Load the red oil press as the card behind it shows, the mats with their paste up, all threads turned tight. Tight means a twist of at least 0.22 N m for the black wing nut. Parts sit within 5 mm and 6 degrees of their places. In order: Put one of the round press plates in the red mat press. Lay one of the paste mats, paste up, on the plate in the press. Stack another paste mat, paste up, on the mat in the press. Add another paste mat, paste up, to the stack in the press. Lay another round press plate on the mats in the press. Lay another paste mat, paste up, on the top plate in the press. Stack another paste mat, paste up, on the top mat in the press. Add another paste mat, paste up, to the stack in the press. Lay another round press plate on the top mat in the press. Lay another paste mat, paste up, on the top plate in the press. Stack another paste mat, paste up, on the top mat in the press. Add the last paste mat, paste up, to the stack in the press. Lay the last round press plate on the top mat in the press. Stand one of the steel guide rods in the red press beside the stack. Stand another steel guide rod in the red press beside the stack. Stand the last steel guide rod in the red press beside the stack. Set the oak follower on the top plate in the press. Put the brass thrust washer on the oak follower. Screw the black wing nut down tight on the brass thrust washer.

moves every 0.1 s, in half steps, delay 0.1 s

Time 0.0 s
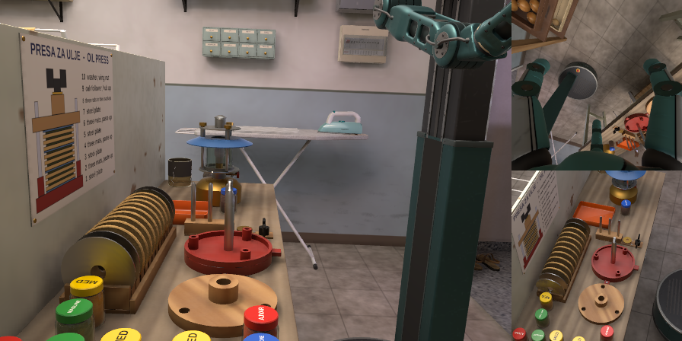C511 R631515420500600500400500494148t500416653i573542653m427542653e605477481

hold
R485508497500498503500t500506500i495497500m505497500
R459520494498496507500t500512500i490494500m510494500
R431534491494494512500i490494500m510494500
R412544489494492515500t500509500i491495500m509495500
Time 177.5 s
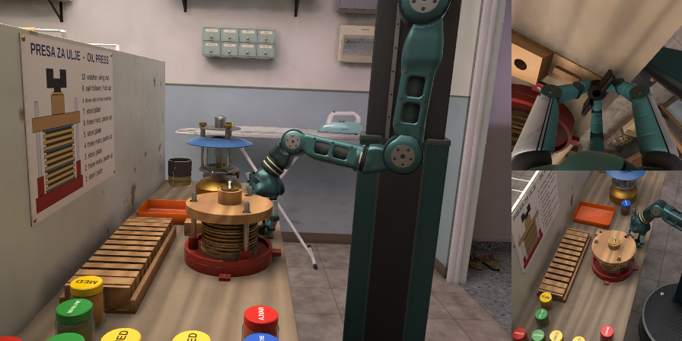C511 R510595529500600500600500500020t500480652i517510652m486508652e590538508

R500486500i474483481m525484482
R500466500i474483481m525484482
R499442498500498500500i474483481m525484482
R497420497500490497500i475482481m525484482
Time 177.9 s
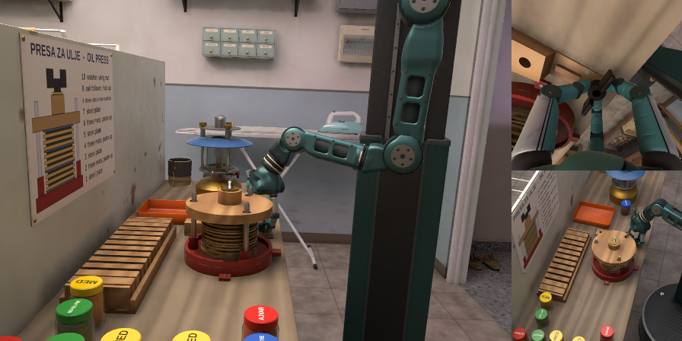C511 R510590529500600500600500500020t500480652i516510652m486508652e590538508

R493406488502482496500t500527484i471480477m528482478
R487400474501476494500t500530482i468479474m531480475
R480402459501474494500t500533479i465477470m534479471
R474406449499472496500i465477469m534479471
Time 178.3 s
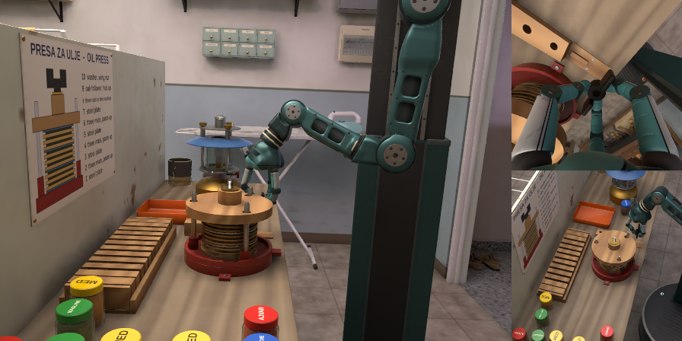C511 R508571525502600501599497513020t500481652i516509651m486508651e582537510

R467412439499470498500i465477469m534479471
R465418433499470498500i465477469m534479471
R461426426498468501500i465477469m534479471
R457436421497466503500i465476469m533479471
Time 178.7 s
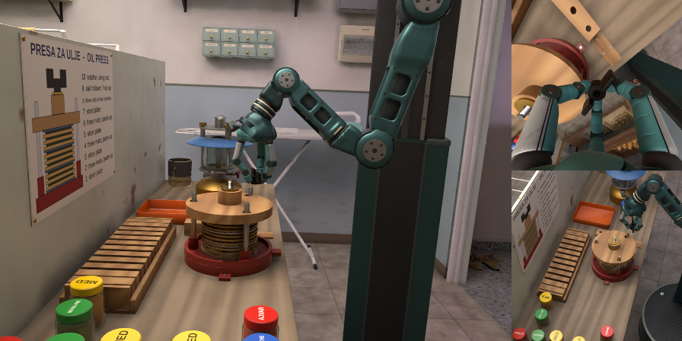C511 R502554513503600502594496533020t500481652i516509651m486508651e567534510

R455450418497466503500i465476469m533479471
R454466414497464503500i466476469m533479471
R460484422498468504500i466476469m533479471
R470502440498476504500i466476469m533479471
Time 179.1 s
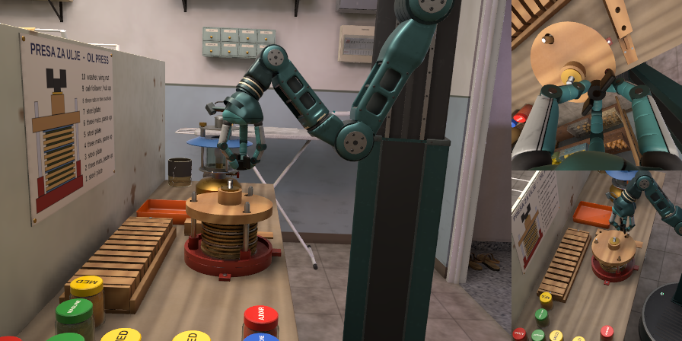C511 R492545495501600501583499556020t500481652i516509651m486508651e556530506

R483510463497484503500i466476469m533478471
Ri466476469m533478472
R499500498i466476469m533478472
Ri466476469m533478472
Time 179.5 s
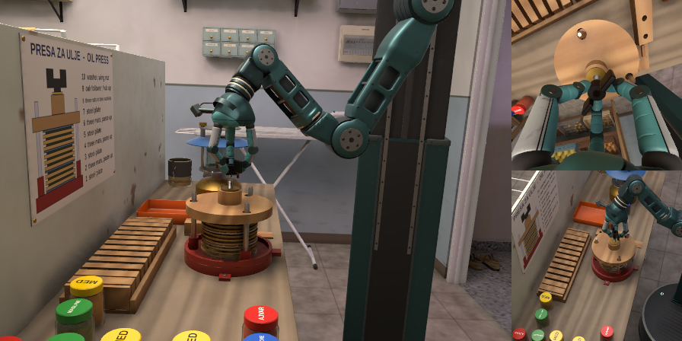C511 R489546489500600500577500563020t500481652i516509651m486508651e555529504

Ri466476469m533478472
Ri466476469m533478472
Ri466475469m533478472
Ri466475469m533479472
Ri466475469m533479472
Rt500533479i466475469m533479473
Ri466475469m532479473
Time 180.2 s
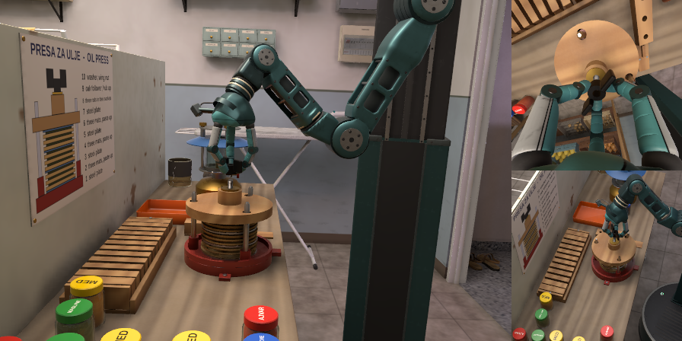C511 R489546489500600499578500563020t500481652i516509651m486508651e555529504

R502500499i466475469m532479473
Ri466475469m532479473
Rt501533478i466475469m532479473
Ri466475469m532479473
R500504500500500503500i466475469m532479473
R500508500501500504500t501533479i466475469m532479473
R502510499501500504500t501532479i466475468m532479473
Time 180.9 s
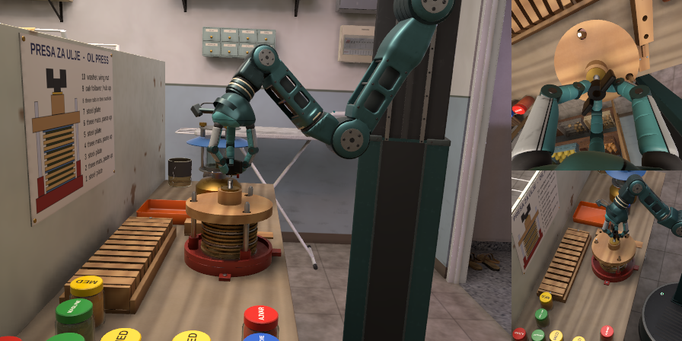C511 R489547489499600499578501563019t500481652i516509651m486508651e556530504

R502510499501500504500i466475468m532479473
R500510500500500503500i466475469m532479474
R500510500i466475469m532479474
R500510500i466475469m532479474
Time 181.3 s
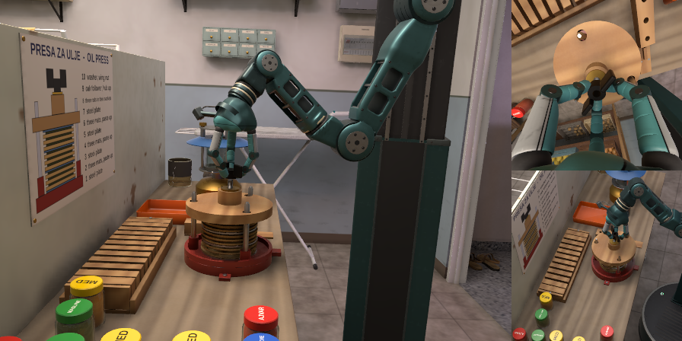C511 R489549488496600500578503563019t500481652i516509651m486508651e558531504

R500510500t501533479i466475469m531479474
R500510500i466475469m531479474
R500510500i466474468m531479474
R500510500t501528483i470477474m527481479
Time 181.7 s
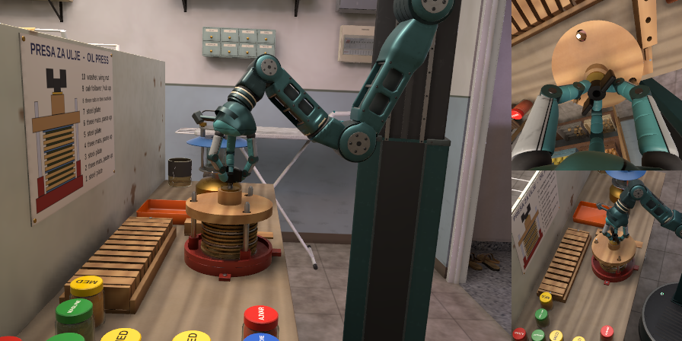C511 R489551488496600500577503563019t500481652i516509651m486508651e560531504

R500508500t500513494i486489492m513491493
Rt500499500i500500501m500500501
Rt500499500i501500500m499500500
Rt500499500i501501500m499501500
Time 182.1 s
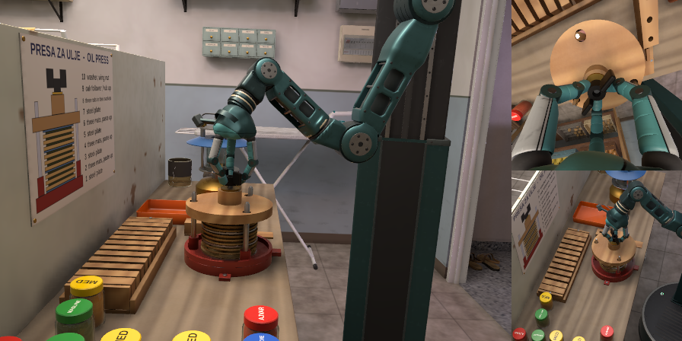C511 R489552489496600500578503563023t500479652i518510652m485509652e560531504

R500504500t500499499i501501499m498501499
Rt500497499i503502499m496502499
Rt500489500i510506500m488507500
Rt500483500i517510500m484509500
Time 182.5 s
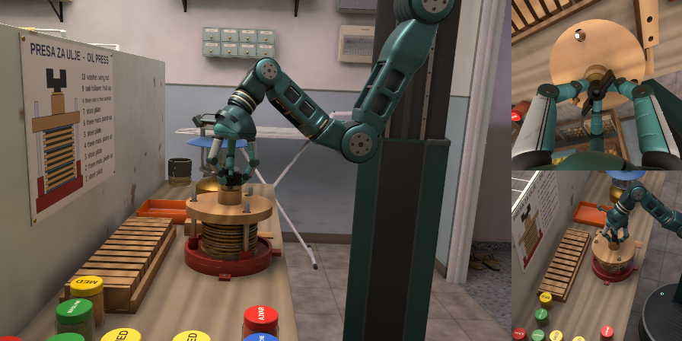C511 R489553489496600500578503563032t500474652i521512651m480511651e560532505

Rt500481501i518510501m482510501
Rt500483501i516509501m483510501
R500498500t500490500
R501494504t500495500i505503500
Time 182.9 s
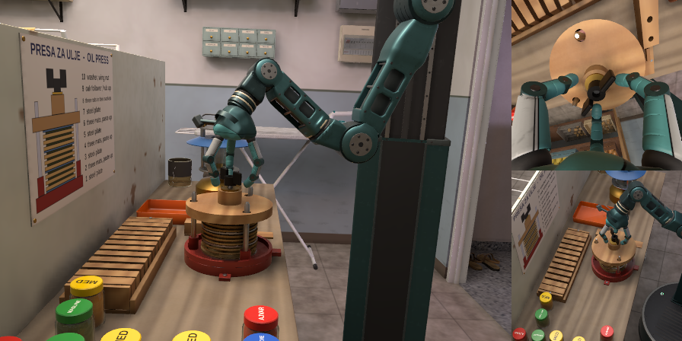C511 R489553489496600500578503563072t500455653i539522652m462522653e560532505

R502486512
R503482523
R505482535
R506486539
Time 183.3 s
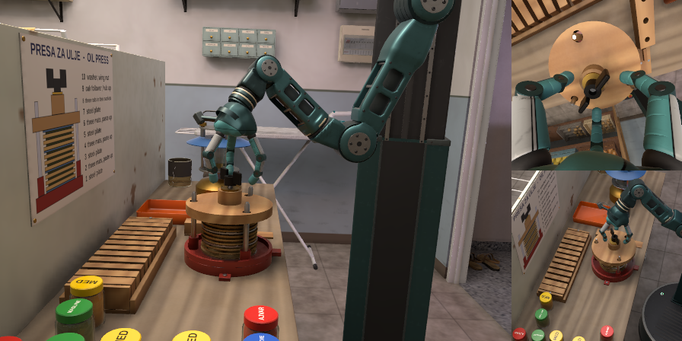C511 R490550492496600500577503563080t500452653i542524652m458524653e559531506

R510492538
R513498536
R519500533
R524500527
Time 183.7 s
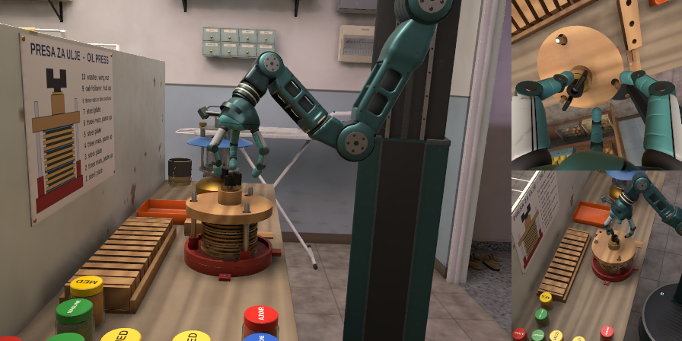C511 R492549500496600499577503563080t500452653i542524652m458524653e561532509

R533500522
R541500513
R547500501t500503500
R547500482t500504500
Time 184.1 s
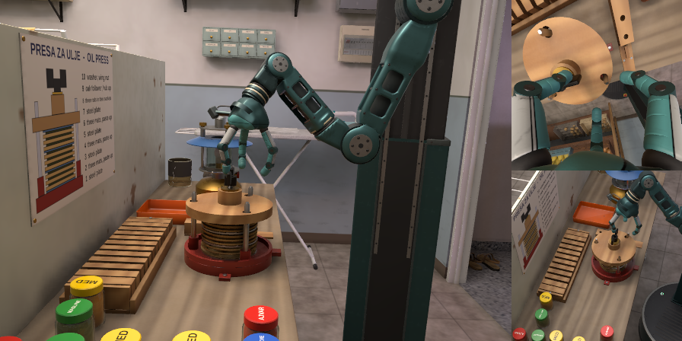C511 R499549503496600499578503563082t500449653i542524652m458524653e566534510

R540502458
R521502440t500504499
R492500435
R465500446
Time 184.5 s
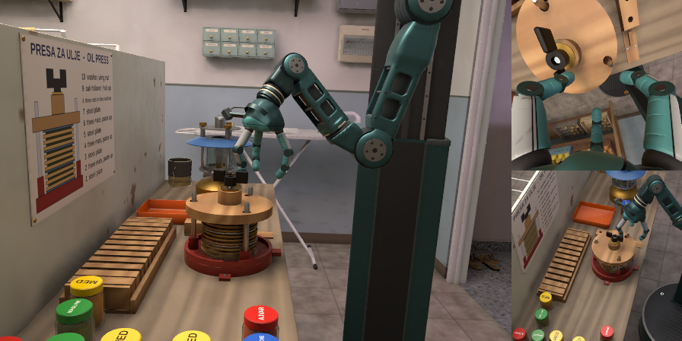C511 R505549495496600500578503563078t500455652i542524652m458524653e570535506

R442502472t500497500
R436502503
R446500535t500495501
R468500556t500495501
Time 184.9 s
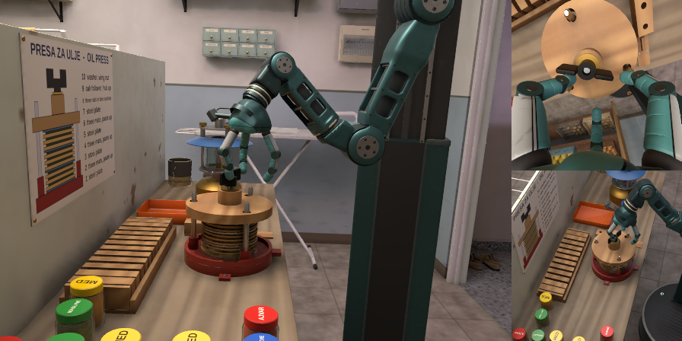C511 R494549491497600500577503563078t500455652i542524652m458524653e561532506

R501500566t500495501
R531500557
R555500533
R564500503t500503500
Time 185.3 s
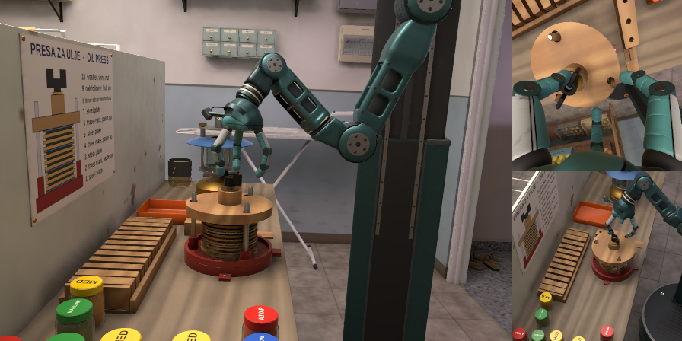C511 R495549502496600499577503563083t500447653i542524652m458524653e565533510

R559502471t500505500
R538502449t500506500
R507500435t500505499
R475500440
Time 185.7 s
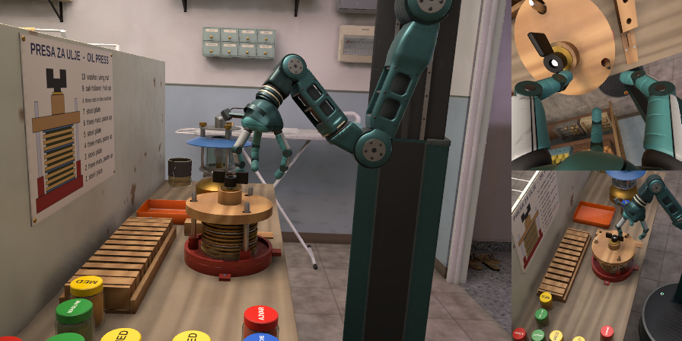C511 R505549496496600500578503563079t500452653i542524652m458524653e571535507

R448500460
R437502489
R441502522t500496501
R459500548t500496501
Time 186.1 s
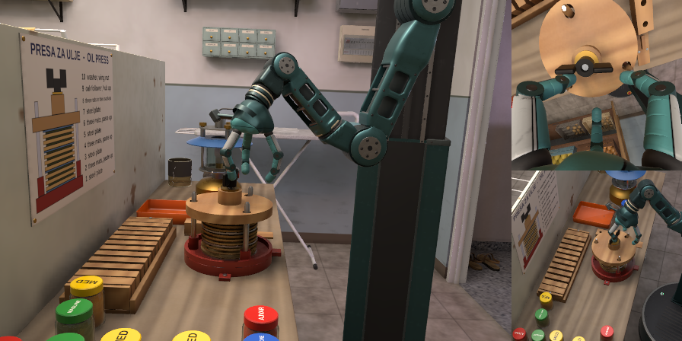C511 R494550491497600500577503563077t500455652i542524652m458524653e562532505

R487498564t500495501
R516500562
R546502545
R562500517
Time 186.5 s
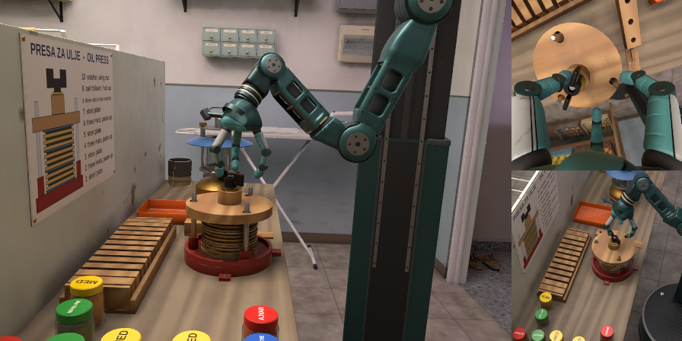C511 R494550501496600499577503563082t500448653i542524652m458524653e564533510

R564500484t500504500
R547502457t500505500
R521502440t500505499
R490500436
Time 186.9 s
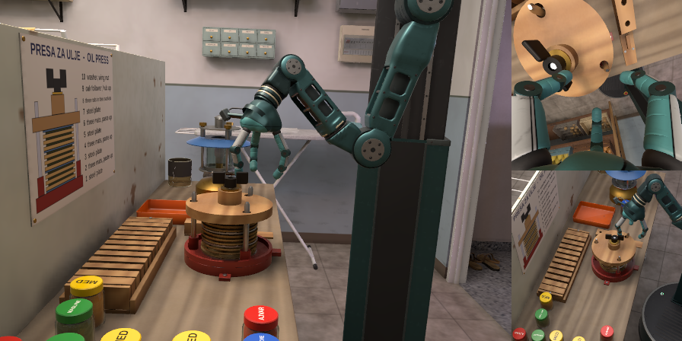C511 R505550498496600500578503563080t500452653i542524652m458524653e571535507

R457500450
R439502475
R435502508t500497501
R449500538t500496501
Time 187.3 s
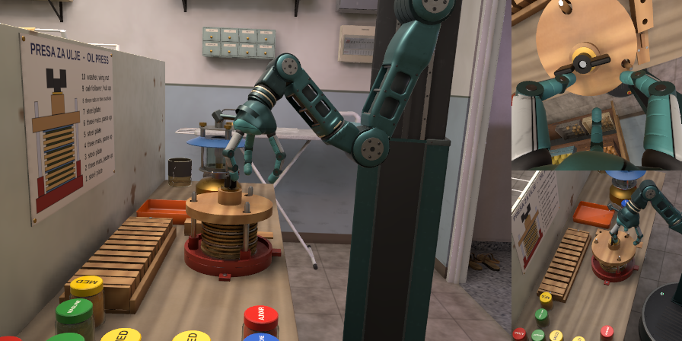C511 R497550489497600500577503563078t500455652i542524652m458524653e563533505

R475498558t500496501
R504500563t500497500
R535500554t500499500
R556500532
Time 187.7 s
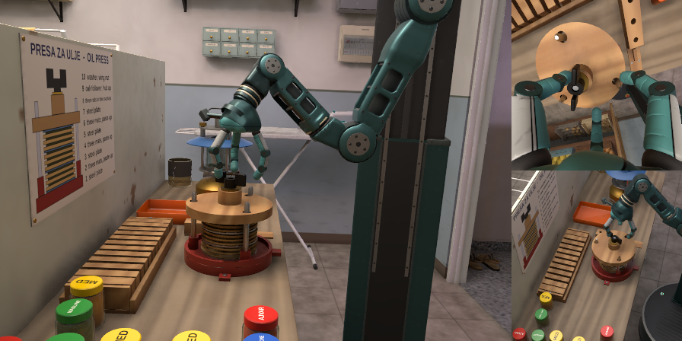C511 R493550500497600499577503563082t500449653i542524652m458524653e563533509

R566500499t500503500
R556502468t500505500
R535502444t500506500
R503500436t500504500
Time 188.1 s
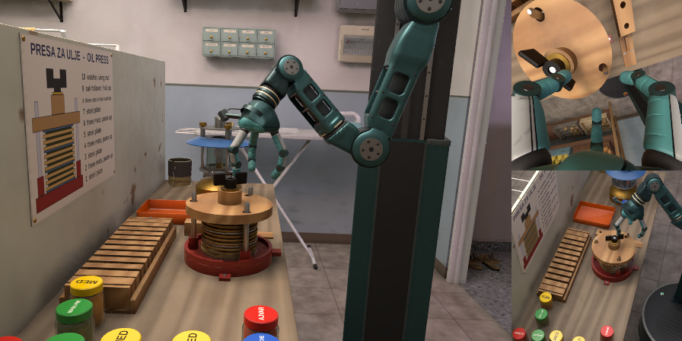C511 R505550499496600500578503563081t500451653i542524652m458524653e572535508

R469500443
R446502464
R437502494t500497500
R441500522t500496500
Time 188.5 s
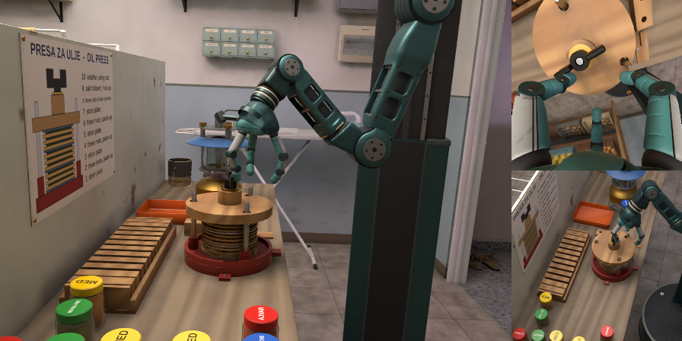C511 R498550490497600500578503563077t500456652i542524652m458524653e564533505

R460500542t500495500
R479500547t500496500
R497500538
R506500526
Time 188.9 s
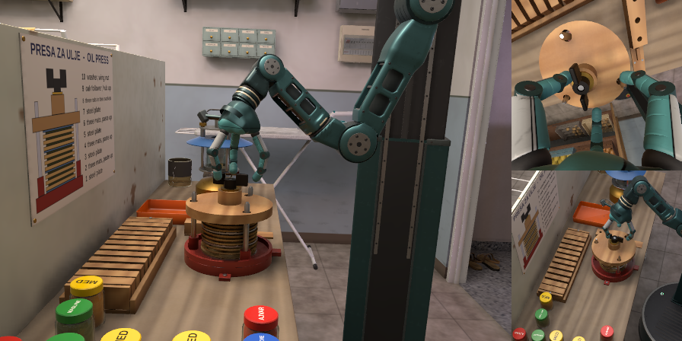C511 R491550497497600499577503563081t500450652i542524652m458524653e560532508

R506500513
Rt500504500
hold
Rt500506500
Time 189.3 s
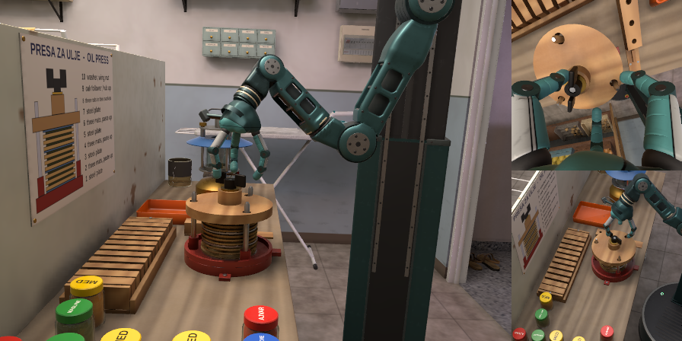C511 R492550499496600499577503564083t500447653i542524652m458524653e561532508

R502500506t500507500
R503500510t500508500
R506500513t500509499
R510500515t500510499
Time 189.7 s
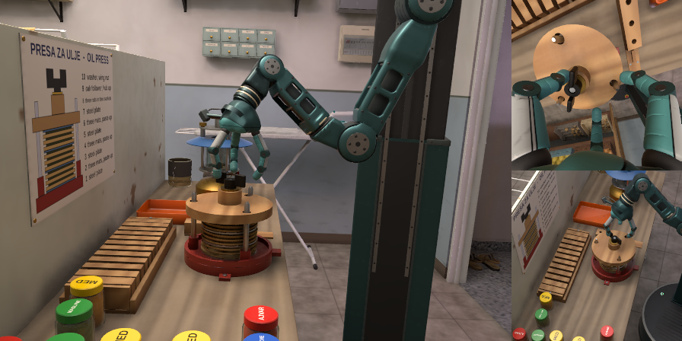C511 R492550499496600499577503564083t500447653i542524652m458524653e561532509

R511500517t500511499
R511500517t500512499
R514500517t500514499
R517500517t500515499
